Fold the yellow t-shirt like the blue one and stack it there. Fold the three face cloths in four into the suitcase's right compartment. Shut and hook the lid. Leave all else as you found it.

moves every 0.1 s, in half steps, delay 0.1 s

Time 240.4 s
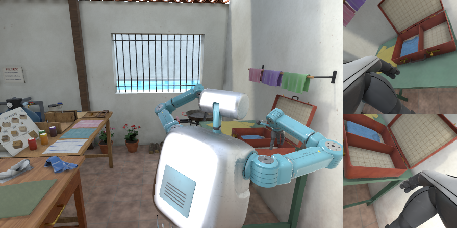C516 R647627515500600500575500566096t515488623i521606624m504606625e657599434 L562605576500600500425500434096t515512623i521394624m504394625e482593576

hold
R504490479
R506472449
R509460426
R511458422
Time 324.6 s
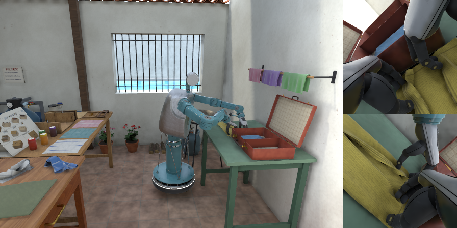C516 R631670670500600500599500511036t515522624i521572625m504572625e562623607 L658669678500600500471500596036t515478624i521428626m504427626e608617756

R500506500 L500506500t500501500
Ri500500501 Li501499499m500500499
R500506500
L500506500500500502500
hold
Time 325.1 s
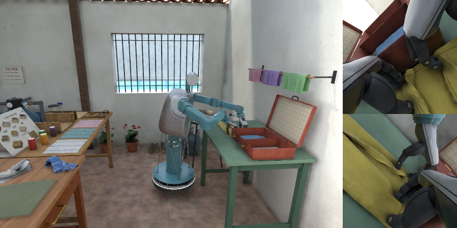C516 R631670670501600500599499511035t515521624i521572626m504572625e562624608 L658670678500600500471500596036t515479624i522428625m504428625e608617756

hold
Rt500502500i500497500m500498500 L500504500500500500500t500498500i500500501m500501501
R500508500t500505500i500494500m500496500 Lt500495500i500503501m500504501
Rm500496500 L499506504
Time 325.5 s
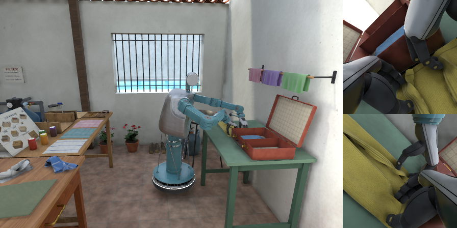C516 R631670670501600500599499511033t515522624i521570626m504571625e562624608 L658670678500600500471500596035t515478624i522428625m504428625e608617756

R500508500t500504500i500493499m500496500 Lt500496500i500505500m500506500
Rt500504500i500493499m500496500 L499506506t500496500i500506500m500506500
R502508500t500504500m500496500 L499508506t500496500i500506500m500506500
Rt500504500i500495500m500496500 L499508506t500495500i500506500m500506500
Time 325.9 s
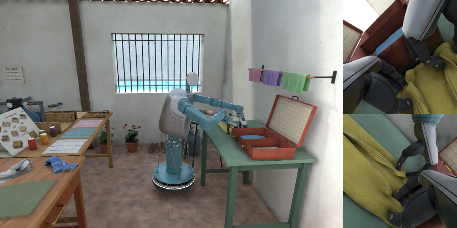C516 R632670670501600501599499511023t515526624i521564625m504566625e563624608 L658670678500600499471501596025t515474624i522432626m504435626e609618757

Rt500505500i500496500m500496500 L499508506t500495500i499507500m500506500
R500508498t500505500i500495500m500496501 L499508506t500495500i499508499m500506499
R502508500t500505500i500494500m500496501 L499508506t500494500m500506499
R502508500t500505500i500494500m500495500 L501508506t501494500i500502499m500506500
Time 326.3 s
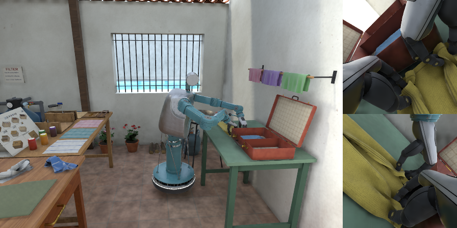C516 R632670670501600501599499511015t515530625i521560626m504561625e563624608 L658670679500600499471501596015t515470625i521437626m504443625e609618759

Rt500506500i500493500m500494500 L501508508t501493499m500505500
R500508498t500506500i500493499m500494500 L499508508t500493500m500505500
Rt500507500i500492499m500494500 L499508506t500493500m500506500
R500508500t500508499i499497498m500494499 L499508506t500493500m500506500
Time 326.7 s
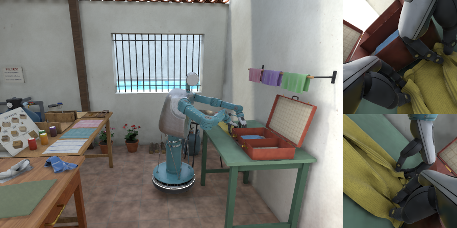C516 R633670670501600501599499511006t515534625i522554626m504556626e563624608 L657670680500600499471501596007t515464625i521436626m504448626e610618761

Rt500504499i499499499m500493499 Lt500491499
Rt501507498i499497499m500498499 Lt500491499
Rt502516495i499490497m501496497 Lt500493499
Rt503526491i499484494m501493496 Lt501488495i500509498m500505497
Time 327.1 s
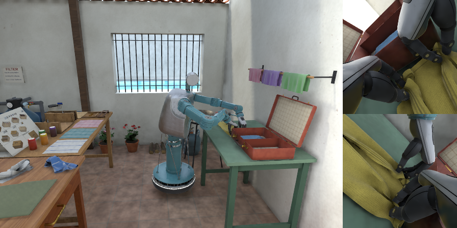C516 R633670670501600501599499511004t514535626i521554626m504553626e564624608 L657670681500600499471501596000t515459626i521436626m504452627e611618762

R500508498t504533486i498479491m501490495 Lt502476491i499517495m501508495
L502506502t503470486i499521492m501510493
Ri497481491 Lm501508495
L500506500
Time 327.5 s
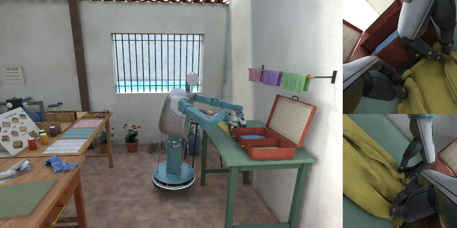C516 R633670670501600501599499511001t514536626i522551626m504554626e564624608 L657670681500600499471501596000t516453624i522439626m506456624e611618762

hold
Lt502474487
R500506500 L500504502
R498486516 L498486514502500500500
R496460535498502502500 L496466531
R494442547 L495450539502500500500
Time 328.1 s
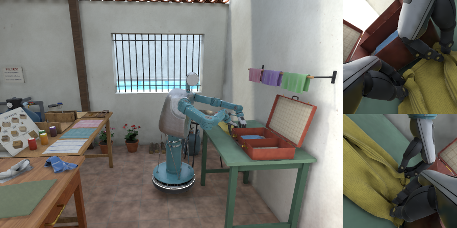C516 R632669671500600501599500511001t514536625i521551626m504553626e564624609 L657669682500600500471500596000t517453624i523439626m506456624e611618764

R492440547 L495448539
R493442545 L494450537
R494444547 L495454539
R494446549 L493454539
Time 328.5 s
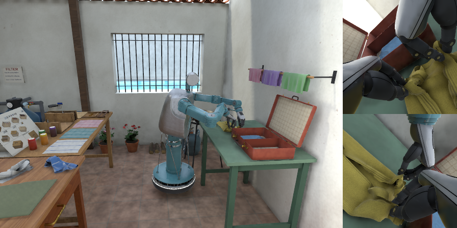C516 R631657681500600500599500510001t514536625i521551626m504553625e573620614 L656658690500600501470500596000t517453624i523439626m506456624e615613775

R493452545 L492458537
R495470529e523478521 L497474523
R499488510 L499492508
hold
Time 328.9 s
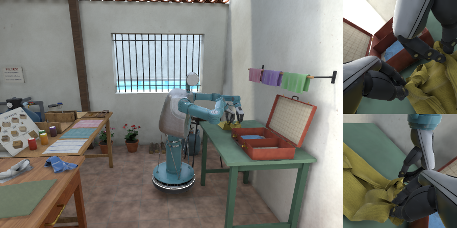C516 R630647690500600500599500510001t514536625i521551626m504553625e580615620 L655650697500600500470500596000t517453624i523439626m506456624e616609783

hold
hold
hold
R496480521 L498480516e502484518
R495458541 L496460533e500476536
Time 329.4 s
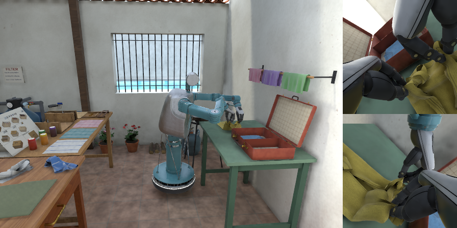C516 R630647690499600500599501510001t514536625i521551626m504553625e580615620 L655650697500600501471499596000t517453624i523439626m506456624e616609783

R494452549500498498500 L495454541498500500500e501476540
R494460547 L493462539
R493468545 L494468537
R492472547 L494470537
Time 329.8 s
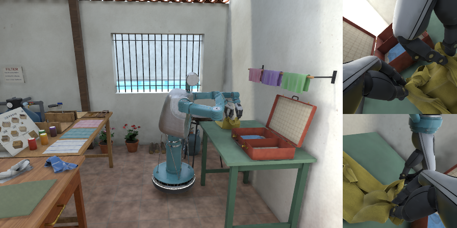C516 R629638699500600500599500511001t514536625i521551626m504553625e586610627 L654642705500600500471500596000t517453624i523439626m506456624e617605791

R492478547 L493474539
R494482547 L493480539
R494486547 L495486539
R494492547 L495490539
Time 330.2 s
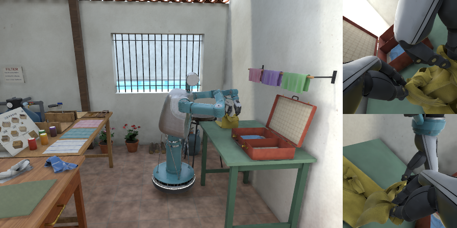C516 R628633709500600500599500511001t514536625i521551626m504553625e592607637 L653636713500600500471500596000t517453624i523439626m506456624e616603799

R494498547 L494494537
R493502545 L494498537
R493506545e513492539 L495504539
R494510547e511484537 L495508539
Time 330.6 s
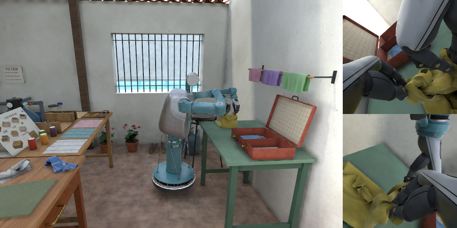C516 R627633719500600500599500511001t514536625i521551626m504553625e595605646 L652634721500600500471500596000t517453624i523439626m506456624e615603806

R494516547e506476535 L495514539
R493520545e507486537 L495518539
R491526545e509504537 L493522539
R494532547e509514541 L494528537
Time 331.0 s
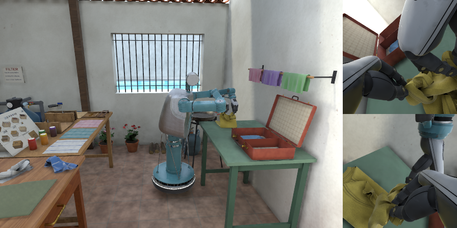C516 R626636728500600500599500511001t514536625i521551626m504553625e597602654 L651637729500600500471500596000t517453624i523439626m506456624e613605814

R494534547e507514541 L494530537
R493534543 L494530535
R495524527 L497520523
R499508510 L499508508
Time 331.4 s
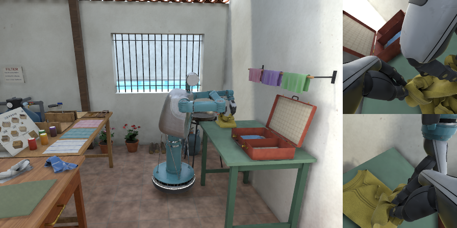C516 R624643738500600500599500511001t514536625i521551626m504553625e599605663 L650643737500600500471500596000t517453624i523439626m506456624e610609821

hold
hold
hold
hold
hold
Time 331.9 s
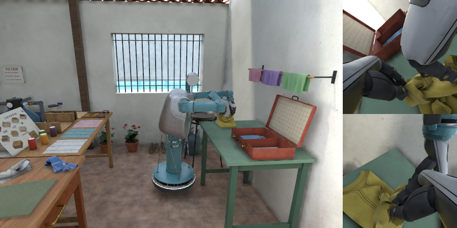C516 R624644740500600500599500511001t514536625i521551626m504553625e599605664 L649644738500600500471500596000t517453624i523439626m506456624e609609822

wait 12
R498518518500502500500 L498516516e492500515
R495538539 L496534533
R492548549e501504542 L493544541
R494550547e499498542 L493546539
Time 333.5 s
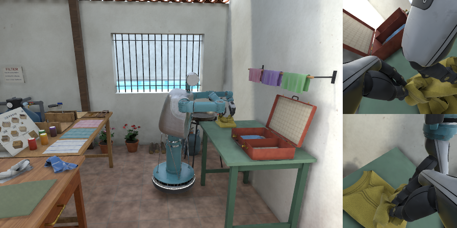C516 R624647743500600500599500510001t514536625i521551626m504553625e600607668 L649647741500600500471500596000t517453624i523439626m506456624e608610825

R493550545e497510543 L494548537
R492552547e495534545 L495548539
R494554547e493542545 L493552539502500500500
R495552543 L494548537
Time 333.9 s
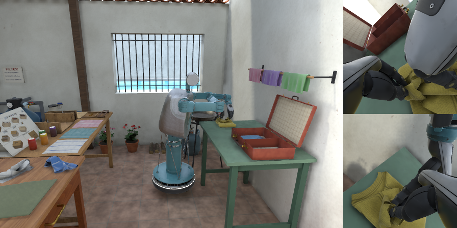C516 R623658753500600500599500510001t514536625i521551626m504553625e599610677 L648657750500600500471500596000t517453624i523439626m506456624e603615832

R495532529 L497530523
hold
R500502500502500500500
L500500500
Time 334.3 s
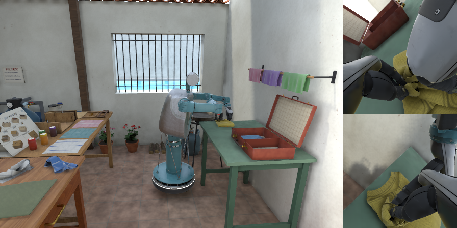C516 R622665760500600500599500510001t514536625i521551626m504553625e598614683 L647664755500600500470500596000t517453624i523439626m506456624e600617836

hold
hold
hold
R502500500 L501502506
R504502500 L503502512
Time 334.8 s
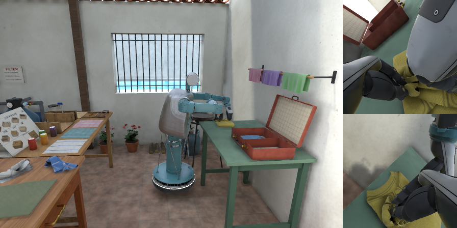C516 R622665759500600500599500510001t514536625i521551626m504553625e598615683 L647664755500600501471499596000t517453624i523439626m506456624e600617836

R506502499 L504502514
R506502499500498500500 L504502514498500500500
R504502500 L501504512
R502504500 L501504512
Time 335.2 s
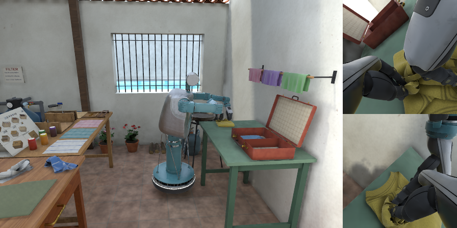C516 R623666759500600500599500511001t514536625i521551626m504553625e598615683 L648665757500600500471500596000t517453624i523439626m506456624e599617837

R500504498 L501504510
L501506508
R500502500 L501504506
hold
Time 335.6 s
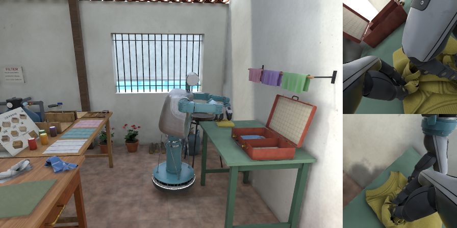C516 R623666759500600500599500511001t514536625i521551626m504553625e598615682 L648666759500600500471500596000t517453624i523439626m506456624e598618838

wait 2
L500500502
R500500500500502502500t504526489i499487493m500494496 L500500504502502500500t501482491i498515494m499502498
Rt502509496i500503500m500504499 L500500504t499501498i498504498m499491501
R500502502t501493499i500508499m500511500 L500500504500500500500t499513500i498495500m499482502
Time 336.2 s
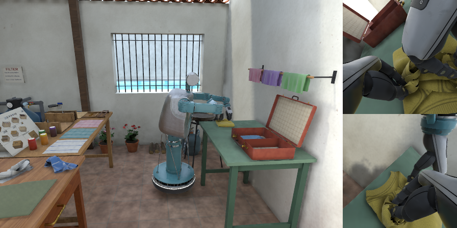C516 R623666759500600500599500511001t514536625i521552626m504553625e598615682 L648666760500600500471500596000t517453624i523439626m506456624e598618838

Rt501489499i500514499m500513500 L499500504t499518500i499493500m499482502
R500500502t501487500i500515499m500512500 L499500504t499521501i500492501
Ri500509500 L500500504t499511500i500497500m499492500
R500498502t500498500i500502500 L500498504m500495500
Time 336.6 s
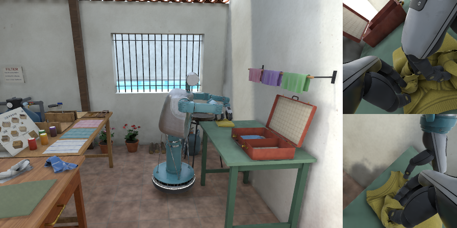C516 R623666759499600500599501510023t515528624i521566625m504567625e598615683 L648666761500600500471500596019t516470624i521433625m504438625e597618839

R500488502i500499501m500502501 L500488504
R499476504t500506500 L499478504
R499470504t501511498i500496499m500497499 L499472504t500499500
R498468502t501517496i500492497m500494498 L500468504
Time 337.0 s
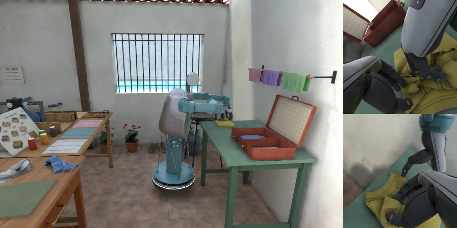C516 R623664760499600501599501510028t515527624i521568626m504571625e598614683 L648663762500600500471500596026t515474624i521433625m504433625e597617840

R496456482t500496501i500501500m500498500 L505454493
R493442461m500500501e508460463 L510440481
R493434446e506438453 L513434474
R491432447e502422449 L513434474
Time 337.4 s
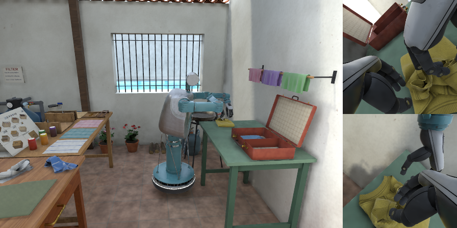C516 R622654756499600501599500510021t516531624i521566625m504567625e599609680 L649654760500600500471500596025t515473624i521433625m504433625e599614838

R492434449498500500500e496422450 L513434476
R492438451e494442454 L513438476
R494460468 L508460485
hold
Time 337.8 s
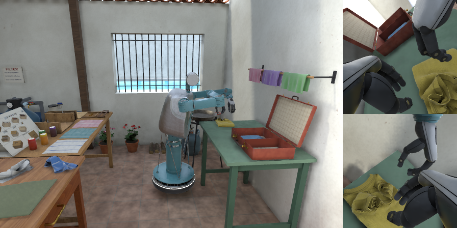C516 R620640745500600500599500510026t515527625i521568625m504567625e599594669 L652640755500600500471500596025t515473624i521433625m504433625e603608832

hold
hold
hold
hold
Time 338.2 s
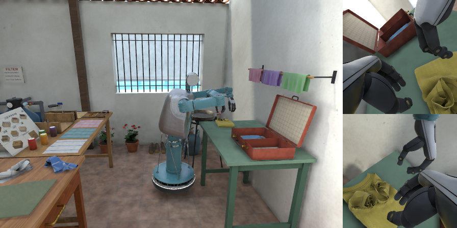C516 R620639744500600500599500510026t515527625i521568625m504567625e598593668 L652638754500600500471500596025t515473624i521433625m504433625e604607832

hold
L500502500
hold
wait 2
R501508492500514500500t500495500i500505500m500505500 L501508488500506500500t500507500i500494500m500493500
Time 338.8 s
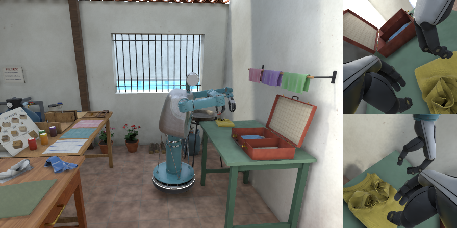C516 R620639744500600500599500510026t515527625i521568625m504567625e598593668 L652638754500600500471500596025t515473624i521433625m504433625e604607832

R502518486500528500500t500493500i500507500m500507500 L499518476500512500500i500493500e512502482
R502522484500534500500e498490514 L500524468500514500500
R500520482500534500500t500496500e496480515 L500522470500514500500m500498500
R500520482500536500500e498490514 L498522470500514500500
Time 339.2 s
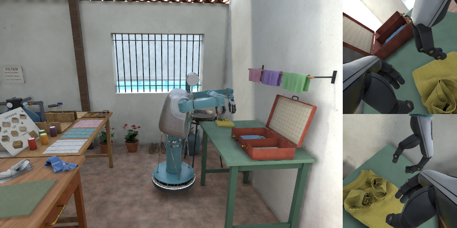C516 R620642742499600500600501494037t515521625i521574625m504574625e598593670 L652642750500600500478500597038t515480624i521426625m504427625e606608829

R502522484500536500500e500504516 L500522468500514500500
R502522484500534500500 L500522468500514500500
R500522482500534500500 L498522470500514500500
R500522482500534500500 L498522470500514500500
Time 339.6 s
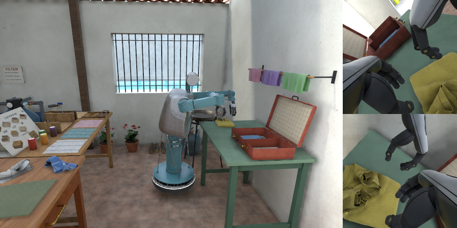C516 R620646738500600500595501469040t515519625i521575625m504574625e598593673 L652646744500600500488500599039t515480624i521426625m504426625e609610823

R502522484500534500500 L500522470500514498500
R500522484500534500500 L500522468500514498500
R500522484498534500500 L500522470500514500500
R500520482498534500500 L498522470500514500500
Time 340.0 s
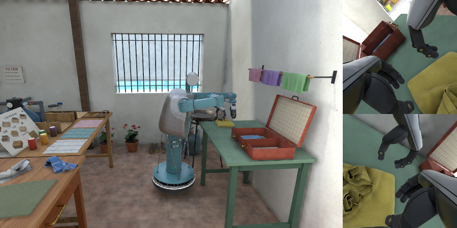C516 R620651734500600501584501446040t515519625i521575625m504574625e599597675 L652651737500600500498500600039t515480624i521426625m504426625e611613817

R502520482500534500500 L498522470500514500500
R500522484500534500500e501514510 L500522470500514500500
R500522484500534500500e501514510 L500522470500514500500
R502522484500536498500e501516506 L498522470500514500500
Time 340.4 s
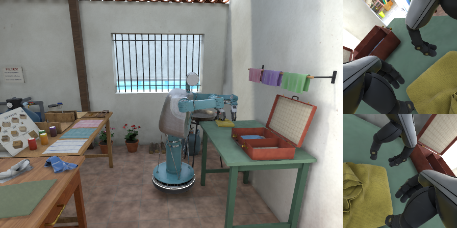C516 R620655731500600501568501427040t515519625i521575625m504574625e599600677 L651655731500600500509500600039t515480624i521426625m504426625e613616810

R502520484500532498500e499508508 L498520470500514500500
R501512490500520500500 L500512480
R500504496
hold
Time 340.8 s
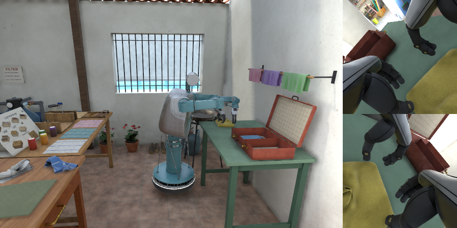C516 R620659727500600500551500414040t515519625i521575625m504574625e599602679 L651659725500600501518500598039t515480624i521426625m504426625e615617803

hold
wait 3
L500498500
hold
hold
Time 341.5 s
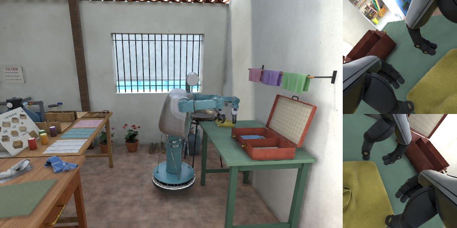C516 R620659727500600501550500414040t515519625i521575625m504574625e599602678 L651659725500600500517500598039t515480624i521426625m504426625e615617803

hold
R500512502500500502500 L500512502
R500524502502500502500 L500526502502500500500
R502530502502500502500 L500532500504500500500
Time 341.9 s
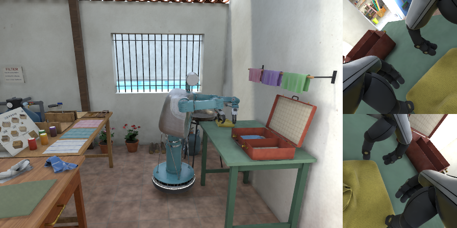C516 R620661728499600501550501414040t515519625i521575625m504574625e599603679 L651661725500600501517499598039t515480624i521426625m504426625e615618803

R502530500504500501500 L498530498504500500500
R500530500504500503500 L498530500504500498500
R500528500 L498530502504500498500
R502518500 L500518502
